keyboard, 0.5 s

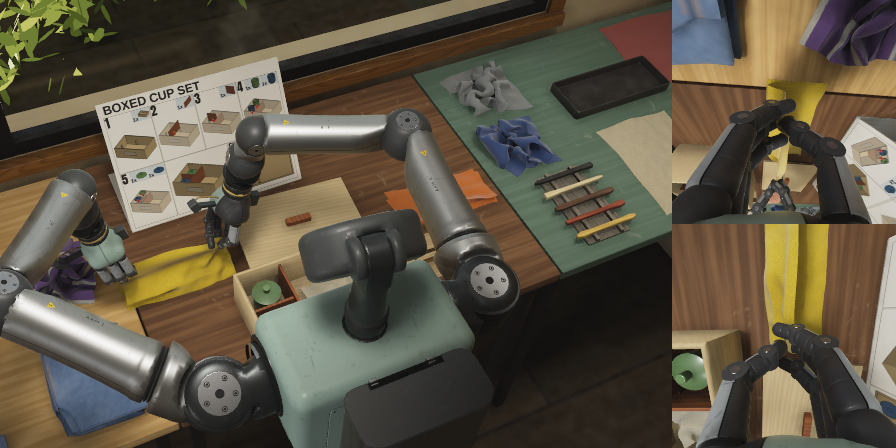R -165 1454 1103, -24 96 -13, -48 0 88, 0, tips 0 -5 144, 23 -3 145, 0 11 150, -23 -3 145. L -362 1452 1013, 19 98 10, -43 -1 90, 0, tips 0 5 145, 23 4 145, 0 -9 149, -23 -1 142. Base. Camera 1554, 4 78 62, 100 -5 0

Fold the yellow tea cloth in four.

R> a11 f22 w22 i1 l2 L> a12 f22 w22 j1
